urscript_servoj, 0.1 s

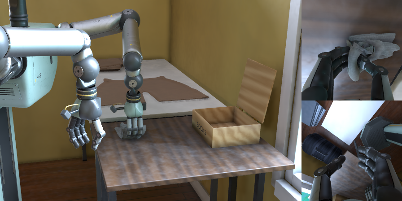R joints 136 60 -125 135 -79 21 5, 377 -289 174, -3 1 -100, -91 42 3, 31, tips 0 -25 145, 23 24 147, 0 24 146, -23 24 146. L joints 107 28 -122 117 -68 4 105, 435 163 26, -4 10 -99, -34 94 11, 14, tips 0 19 143, 23 -12 145, 0 -13 145, -23 -13 145. Torso joints 637. Base. Camera 722 -1385 677, -13 94 -31, 99 14 0
servoj([2.3724, 1.0556, -2.1817, 2.3581, -1.3866, 0.3652, 0.0793]) # right
rq_move(192) # right
set_thumb([0.000, -0.025, 0.145]) # right
set_index([0.023, 0.024, 0.147]) # right
set_middle([0.000, 0.024, 0.146]) # right
set_ring([-0.023, 0.024, 0.146]) # right
servoj([1.8588, 0.4908, -2.1345, 2.0375, -1.1834, 0.0712, 1.8239]) # left
rq_move(227) # left
set_thumb([0.000, 0.019, 0.143]) # left
set_index([0.023, -0.012, 0.145]) # left
set_middle([0.000, -0.013, 0.145]) # left
set_ring([-0.023, -0.013, 0.145]) # left
set_torso([0.637])
set_base([0.000, 0.000, 0.0000])

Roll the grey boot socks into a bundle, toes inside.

servoj([2.3739, 1.0552, -2.1808, 2.3572, -1.3877, 0.3675, 0.0787]) # right
rq_move(191) # right
set_thumb([0.000, -0.026, 0.145]) # right
set_index([0.023, 0.024, 0.146]) # right
servoj([1.8473, 0.4783, -2.1089, 2.0240, -1.1394, 0.0564, 1.8334]) # left
rq_move(255) # left
set_thumb([0.000, 0.013, 0.141]) # left
set_index([0.023, -0.010, 0.144]) # left
set_middle([0.000, -0.010, 0.145]) # left
set_ring([-0.023, -0.010, 0.144]) # left
set_base([0.000, 0.000, -0.0005])
